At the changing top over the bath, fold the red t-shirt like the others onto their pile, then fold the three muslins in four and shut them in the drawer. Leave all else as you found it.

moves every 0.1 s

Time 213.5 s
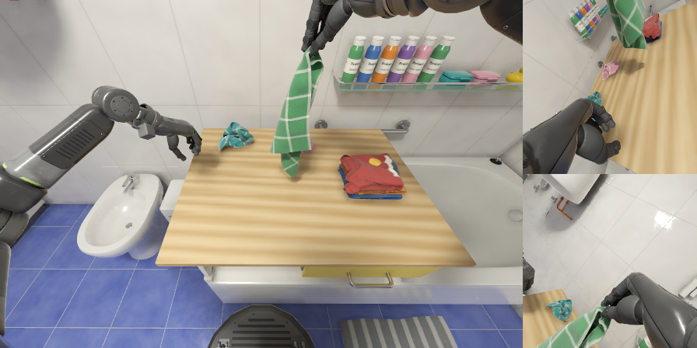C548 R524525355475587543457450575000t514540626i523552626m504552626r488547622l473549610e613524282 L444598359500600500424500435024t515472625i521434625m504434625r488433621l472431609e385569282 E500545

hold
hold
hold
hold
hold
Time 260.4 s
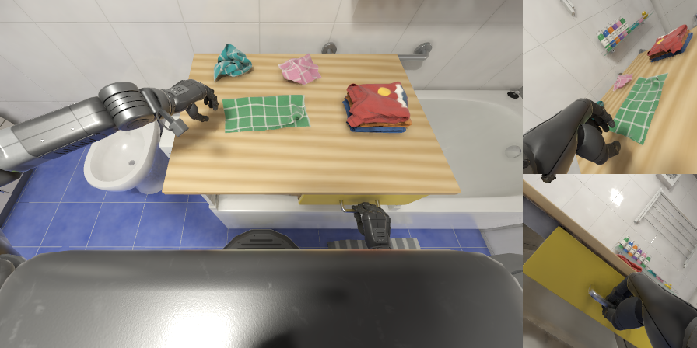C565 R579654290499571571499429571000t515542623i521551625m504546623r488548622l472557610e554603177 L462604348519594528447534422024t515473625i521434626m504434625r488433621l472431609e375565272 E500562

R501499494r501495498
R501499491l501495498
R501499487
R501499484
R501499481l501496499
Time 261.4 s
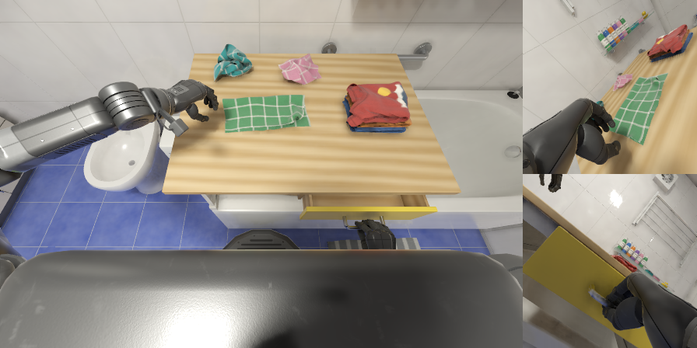C565 R579654277499571571499429571000t515542623i521551625m504546623r488548622l472557610e547596172 L462604348519594528447534422024t515473625i521434626m504434625r488433621l472431609e375565272 E500562

R501499480
R501498480
R501498480
R502499481
R501499481
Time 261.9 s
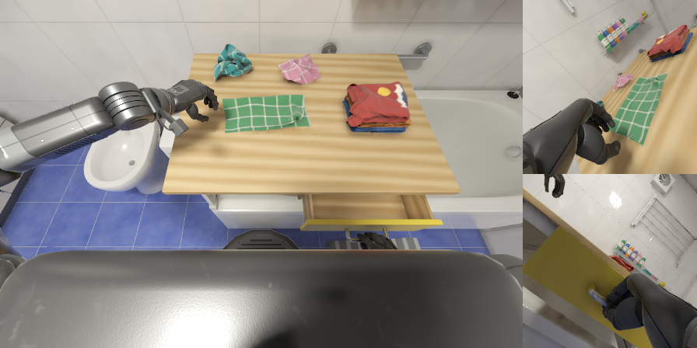C565 R579654266499571571498429571000t515542623i521551625m504546623r488548622l472557610e544592169 L462604348519594528447534422024t515473625i521434626m504434625r488433621l472431609e375565272 E500562

R501498481
R502498480
R502499480
R502499480
R502498480e498489494
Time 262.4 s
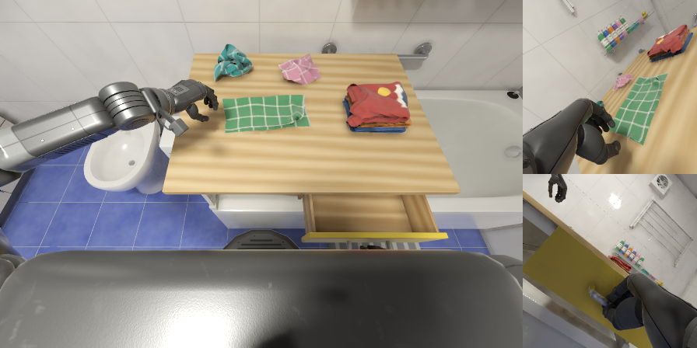C565 R579654257499571571498429571000t515542623i521551625m504546623r488548622l472557610e541588168 L462604348520594528447534422024t515473625i521434626m504434625r488433621l472431609e375565272 E500562

R502498481
R502499482
R502499485
R502498488
R502498491
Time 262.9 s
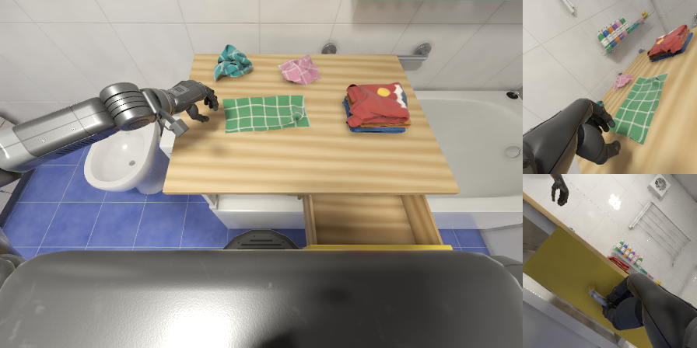C565 R579655249499571571498429571000t515542623i521551625m504546623r488548622l472557610e540585166 L462605349520594528447534422024t515473625i521434626m504434625r488433621l472431609e375565273 E500562

R502498494
hold
hold
hold
R502498498
R502498496e504495496
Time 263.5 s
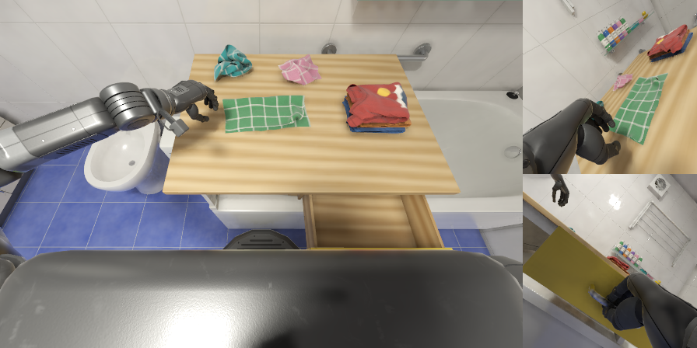C565 R579655248499571571498429571000t515542623i521551625m504546623r488548622l472557610e540585166 L462605349520594528447534422024t515473625i521434626m504434625r488433621l472431609e375565273 E500562

R502498494e506492494
R502498493e507492494
R502498493e506493495
R502498493e506493495
R502498493e505492495
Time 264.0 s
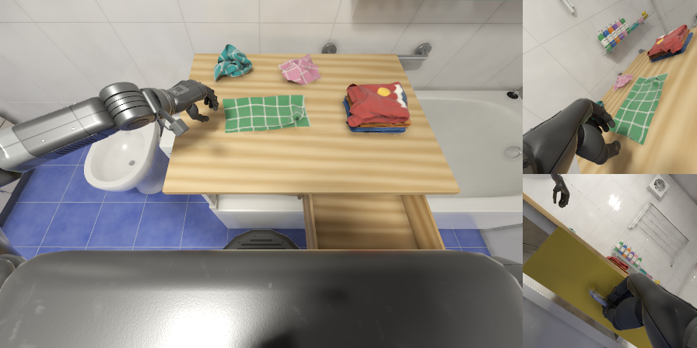C565 R579655245499571571498429571000t515542623i521551625m504546623r488548622l472557610e543582164 L462605349520594528447534422024t515473625i521434626m504434625r488433621l472431609e375565273 E500562

R502498493e507494496
R502498493e507494496
R502498493e507494496
R502498493e505493496
R502498493e506493496
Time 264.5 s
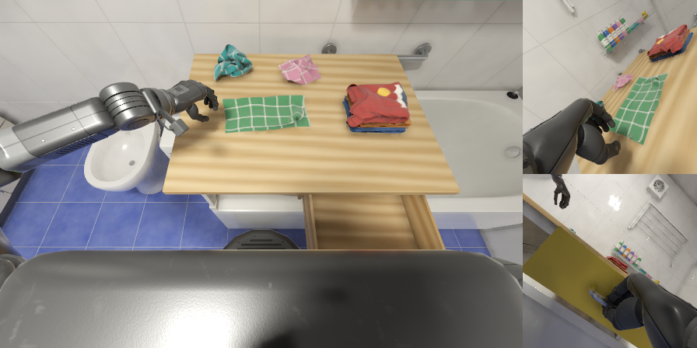C565 R579655242499571571499429571000t515542623i521551625m504546623r488548622l472557610e546579162 L462605349519594528447534422024t515473625i521434626m504434625r488433621l472431609e375565273 E500562

R502498493
R502498493
R502498493
R502498492e495498500
R502498492e494498500
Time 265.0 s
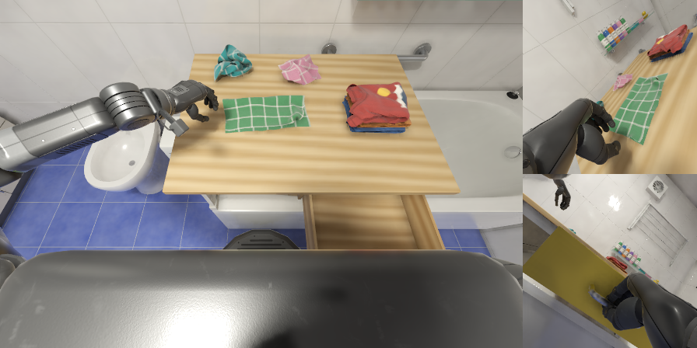C565 R579655239499571571498429571000t515542623i521551625m504546623r488548622l472557610e547578161 L462605349519594528447534422024t515473625i521434626m504434625r488433621l472431609e375565273 E500562

R502498493e493498500
R502498493e495499500
R502498493e496498500
R502498493e498499500
R502498493e497499500
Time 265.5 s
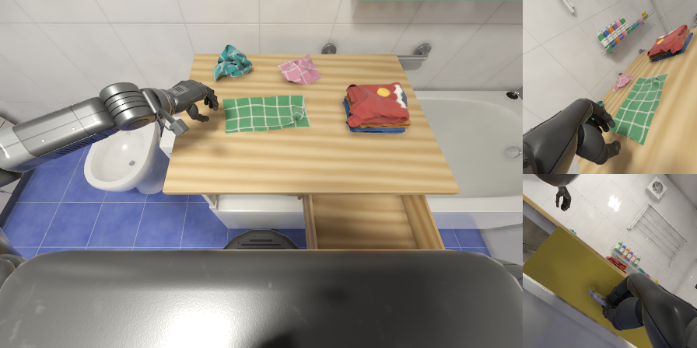C565 R579655236499571571499429571000t515542623i521551625m504546623r488548622l472557610e545578161 L462605349519594528447534422024t515473625i521434626m504434625r488433621l472431609e375565273 E500562

R502498493e496499500
R502498493e496498500
R502498494e497498500
hold
hold
